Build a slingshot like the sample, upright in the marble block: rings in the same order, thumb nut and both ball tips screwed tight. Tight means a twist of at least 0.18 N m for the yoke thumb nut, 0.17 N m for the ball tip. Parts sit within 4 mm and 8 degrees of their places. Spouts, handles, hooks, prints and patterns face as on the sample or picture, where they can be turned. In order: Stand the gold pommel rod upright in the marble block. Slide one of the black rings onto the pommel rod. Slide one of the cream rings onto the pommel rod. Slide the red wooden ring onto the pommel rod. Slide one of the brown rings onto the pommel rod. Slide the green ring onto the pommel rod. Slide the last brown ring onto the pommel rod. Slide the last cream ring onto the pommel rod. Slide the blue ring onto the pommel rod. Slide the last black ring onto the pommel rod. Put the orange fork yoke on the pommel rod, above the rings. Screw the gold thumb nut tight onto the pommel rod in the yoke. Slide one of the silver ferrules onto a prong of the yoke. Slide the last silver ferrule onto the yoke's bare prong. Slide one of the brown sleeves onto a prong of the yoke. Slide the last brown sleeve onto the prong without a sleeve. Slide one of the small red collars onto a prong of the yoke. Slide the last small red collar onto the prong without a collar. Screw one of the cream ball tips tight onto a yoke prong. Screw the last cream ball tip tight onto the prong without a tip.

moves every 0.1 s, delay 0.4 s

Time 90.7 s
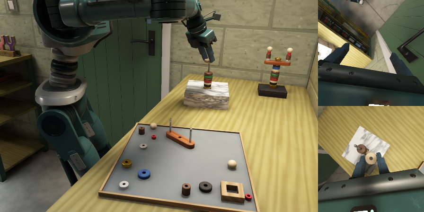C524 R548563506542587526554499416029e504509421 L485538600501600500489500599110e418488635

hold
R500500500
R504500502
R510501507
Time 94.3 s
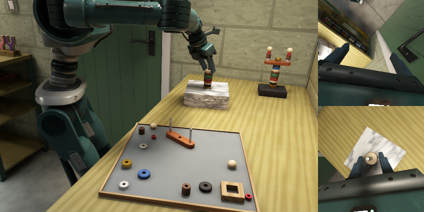C524 R553578517543586527555499416040e508517433 L485538600501600500489500599110e418488635

R472500455500490501500e478495447
R474505451500488501504e472497445
R476508450500486501500
R478510450500486500500
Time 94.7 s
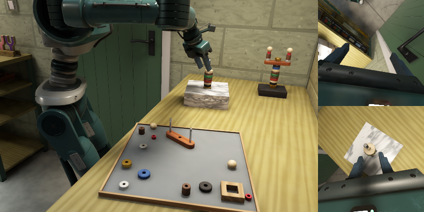C524 R546575511542586527556499417040e506515425 L485538600501600500489500599110e418488635

R479512450500486500500
R479511450500486500500
R479511450499486501500
R480511450499486501500
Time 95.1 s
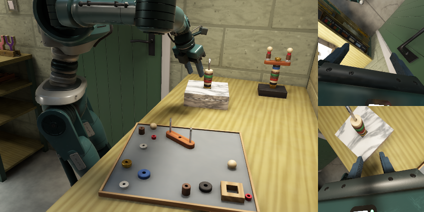C524 R534576491536586535570499428044e494514402 L486538600501600500489500599110e419487635

R480511451500486500500
R479511450500485500500
R479511449499485500500
R479511449499485500500
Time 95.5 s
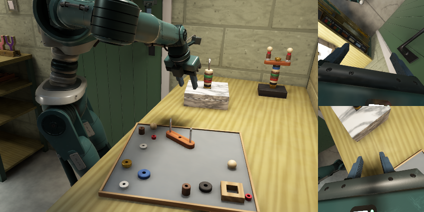C524 R524581470528587541583499444044e474516383 L485538600501600500489500599110e419488635

R480510450500485500500
R479510450500485500500e465501495
R479511450499485500500e469502498
R479511451499486500500e475502499
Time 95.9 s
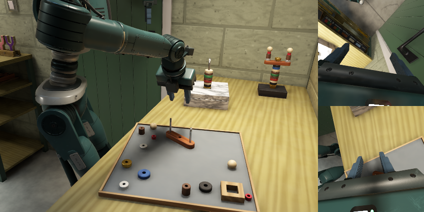C524 R515585448518587546593500463044e452518374 L485538600501600500489500599110e419487635

R480511449500486500500e479502500
R479512449500485500500
R479512450500485500500
R480513452499486500500
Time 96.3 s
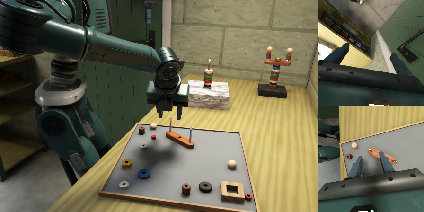C524 R505590427508587549599500484044e436518371 L485538600501600500489500599110e418488635

R481517454499487500500
R483519459499488500500
R489519472500491500500
R494516484500495500500
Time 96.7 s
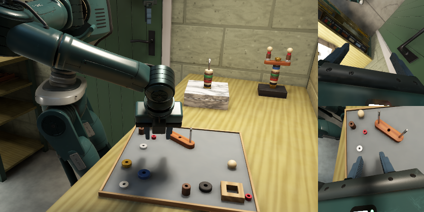C524 R496595405497586550600500505044e429518371 L485538600501600500489500599110e418488635

R498509494
hold
hold
hold
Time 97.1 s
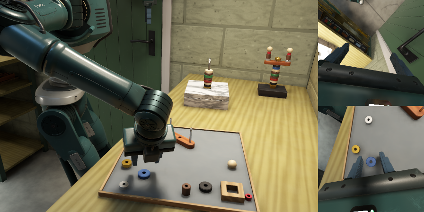C524 R488602388489586549598500522044e430518371 L485538600501600500489500599110e418488635

R500505500
R500509500
R500509500
R501506500
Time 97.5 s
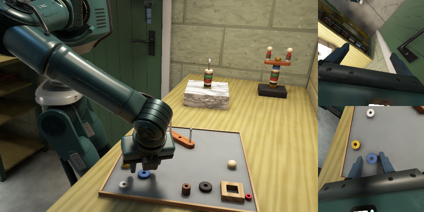C524 R488605387488586549597500523044e432518371 L485538600501600500489500599110e418488635

R500503500
R500501500
hold
hold
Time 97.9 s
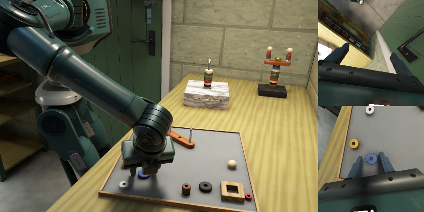C524 R488608387488586549597500523044e434518371 L486538600501600500489500599110e418488635

R500500500500500500460
R500500500500500500460
R500500500500500500460
hold
hold
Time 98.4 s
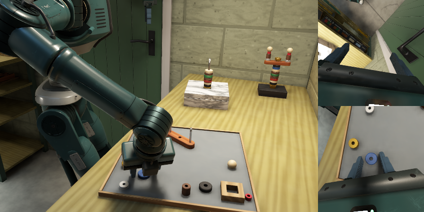C524 R488608387488586549597500523044e434518371 L485538600501600500489500599110e418488635

hold
R502495503
R504485508
R509477518
R515474531
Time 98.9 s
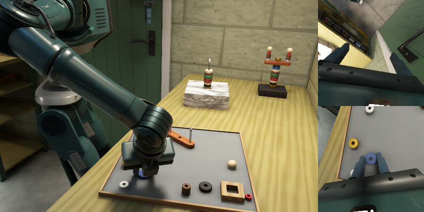C524 R488608387488586549597500523031e434518371 L485538600501600500489500599110e418488635

R520476541
R522479546
R523482547
R523484546
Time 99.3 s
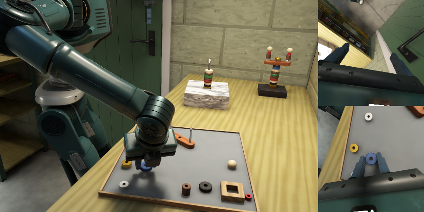C524 R490603390488586549597500523031e432518371 L485538600501600500489500599110e419488635

R524484547
R524484548
R523485547
R523485547e536494510 Le500500500
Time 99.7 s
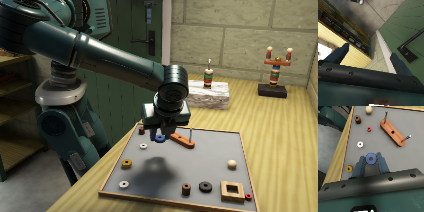C524 R499593409488587548597501523031e438518371 L485538600501600500489500599110e419488635

R523485547
R524484546
R523485547
R523485547
